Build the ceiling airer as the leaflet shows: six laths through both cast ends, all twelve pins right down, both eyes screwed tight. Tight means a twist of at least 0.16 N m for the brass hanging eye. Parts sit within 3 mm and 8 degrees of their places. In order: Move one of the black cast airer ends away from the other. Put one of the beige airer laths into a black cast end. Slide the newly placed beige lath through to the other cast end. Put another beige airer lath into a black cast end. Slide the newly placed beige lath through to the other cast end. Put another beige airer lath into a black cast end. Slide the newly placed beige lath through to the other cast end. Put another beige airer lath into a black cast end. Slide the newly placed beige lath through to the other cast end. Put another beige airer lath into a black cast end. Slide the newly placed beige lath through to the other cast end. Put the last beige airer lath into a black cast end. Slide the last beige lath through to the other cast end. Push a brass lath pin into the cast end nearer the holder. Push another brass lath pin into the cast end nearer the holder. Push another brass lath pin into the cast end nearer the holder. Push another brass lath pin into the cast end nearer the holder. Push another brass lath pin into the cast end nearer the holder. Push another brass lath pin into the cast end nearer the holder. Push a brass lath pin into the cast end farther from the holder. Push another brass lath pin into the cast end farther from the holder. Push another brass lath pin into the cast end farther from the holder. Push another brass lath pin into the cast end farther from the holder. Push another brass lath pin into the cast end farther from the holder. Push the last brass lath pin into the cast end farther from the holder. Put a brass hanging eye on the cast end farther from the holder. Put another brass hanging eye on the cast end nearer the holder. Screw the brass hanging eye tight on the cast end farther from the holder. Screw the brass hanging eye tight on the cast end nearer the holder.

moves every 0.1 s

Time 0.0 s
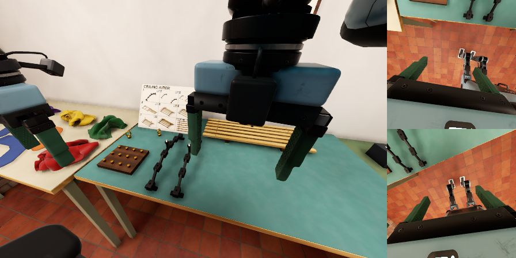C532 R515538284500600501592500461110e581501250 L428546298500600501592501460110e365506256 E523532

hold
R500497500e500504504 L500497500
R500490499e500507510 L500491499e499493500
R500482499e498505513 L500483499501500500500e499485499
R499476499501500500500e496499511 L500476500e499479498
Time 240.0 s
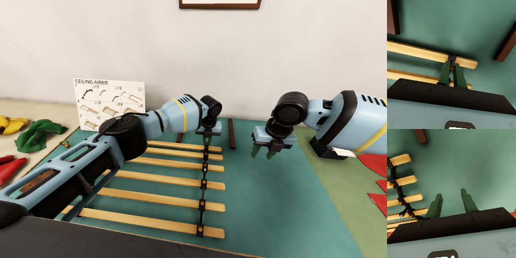C544 R564606318500600500599500487045e620544267 L517628353500600500599500486011e454564307 E508544

L499508498
L499511499
L500511500
L500510500
L500509500
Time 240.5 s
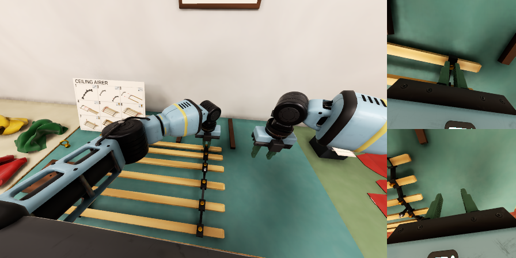C544 R564606318500600500599500487045e619544267 L516633353500600500599500486011e455567306 E508544

L500506500
hold
hold
L500501500500500500513
L500500500
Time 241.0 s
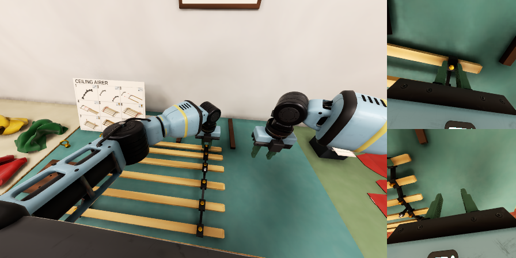C544 R564606318500600500599500487045e620544267 L516634353500600500599500486024e455568306 E508544

hold
hold
hold
hold
R502499497500496500500 L496491500500500500506
R505499494500491500500 L489483499
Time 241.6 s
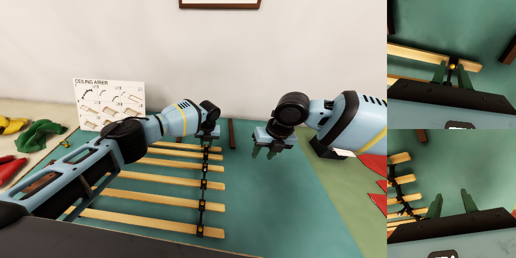C544 R564606317500600500600500491045e620544266 L515631353500600501599500486030e454567306 E508544

R508498490500486500500 L474483498e466491508
R510498488500483500500 L459490496e452494507
R510497487500482500500 L449492496e445497505
R511498486500482500500 L447492495499501500500e445497501
R511497486500481500500 L447490496e447495497
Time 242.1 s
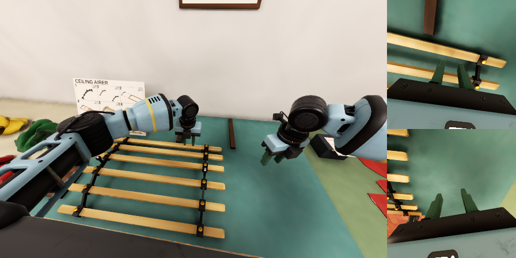C544 R570604311500600500597500523045e625544260 L492625351500600501599500486030e429564309 E508544

R511497486500481500500 L447489496e449494493
R511497486500481500500 L447490495e451494490
R512497486500481500500 L447490495e453493487
R511497487500481500500 L448490496
R511498487500481500500 L448490496
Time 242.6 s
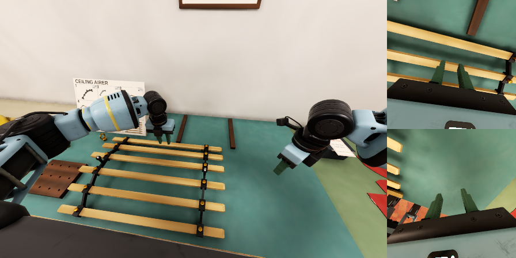C544 R576603303500600501583500556045e631543252 L463620349501600500599499486030e402561304 E508544

R511498486500481500500 L448490496
R511498486500481500500 L448490496500501500500
R511497486499481500500 L448490495e465490478
R511497486499481500500 L447490495
R511497487500481500500 L448490496
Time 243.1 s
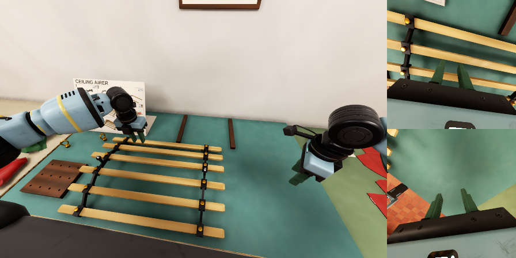C544 R581602296500600500557500582045e636544243 L434615347501600500599499485030e382557292 E508544

R511498486500481500500 L447491496
R511498486500481500500 L449490496
R511498487500481500500 L448490496
R511498487500482500500 L448490496500501501500
R510498488500484500500 L448490496
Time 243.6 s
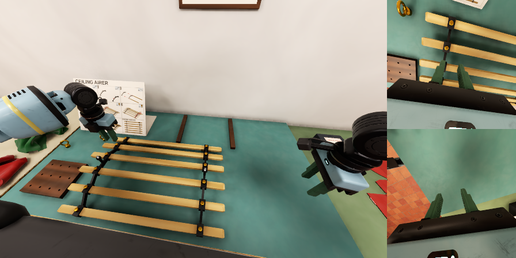C544 R587600288500600500525500597045e639545233 L406609345500600500599500484030e369554279 E508544

R508498490500487499500 L447490496e483491476
R505498493500490499500 L448491495501500500500e485492478
R502499497500495500500e501496495 L450490496e488493482
R501500499 L454491496
L464493497
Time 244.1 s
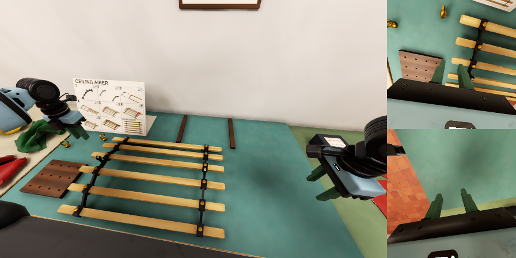C544 R589600286500600500514500599045e640544229 L379604343500600500599500484030e361550268 E508544

L475496498
L487497500
L495499500
hold
hold
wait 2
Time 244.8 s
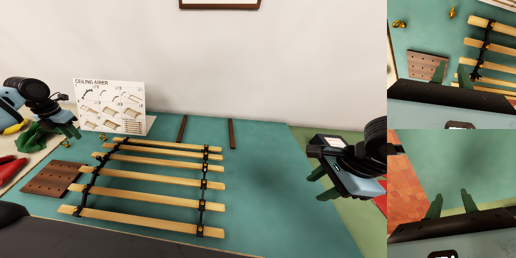C544 R589600286500600500514500599045e640544229 L374603343500600500599500484030e360549266 E508544

B504501500
B516503500
B531507500
B544509500
B550511500
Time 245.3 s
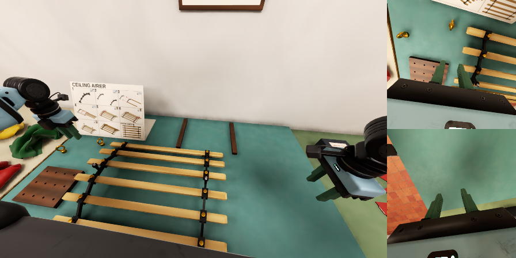C544 R589600286500600501514499599045e640544230 L374603343500600501599500484030e360550267 E508544

B549511500
B541509501
B527505501
B511502500
hold
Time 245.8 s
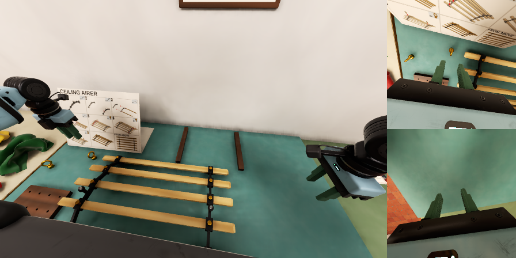C544 R589600285500600500514500599045e640543227 L374604342500600500599500484030e360549265 E508544

hold
hold
hold
hold
hold
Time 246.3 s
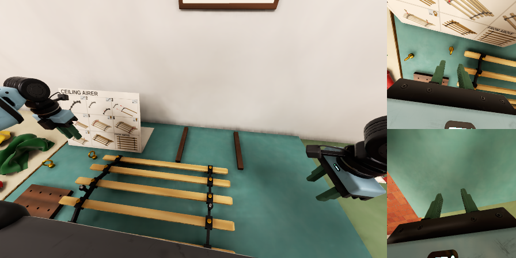C544 R589600286500600500514500599045e640544228 L374603343500600500599500484030e360549266 E508544

hold
hold
hold
L500509501
L500518500
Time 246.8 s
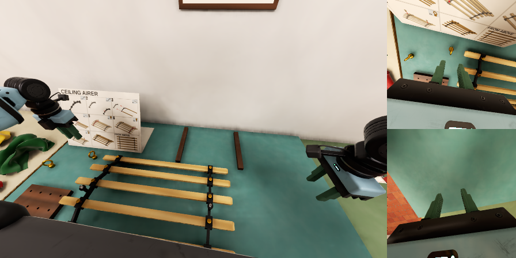C544 R589600286500600500514500599045e640544229 L374605343500600500599500484030e360550266 E508544

L500528500
L500532501
L500535501
L500533501
L500527501
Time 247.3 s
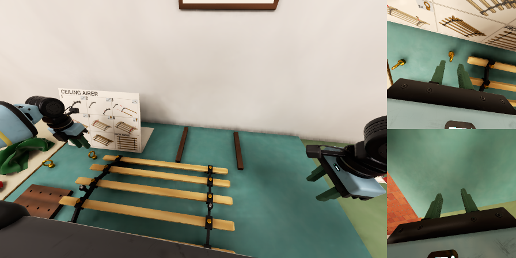C544 R589600286500600500514500599045e640544229 L375621343500600500599500484030e361554268 E508544

L500519501
L500509500
hold
hold
hold
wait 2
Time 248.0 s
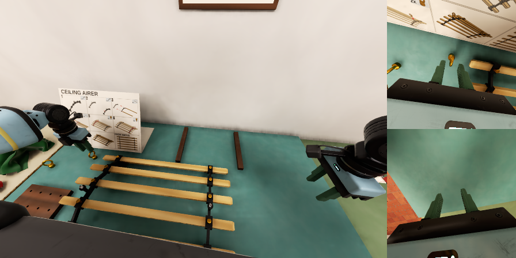C544 R589600286500600500514500599045e640544229 L375626343500600500599500484030e362556268 E508544

L500507500
L500514500
L500518500
L500517500
L500516500
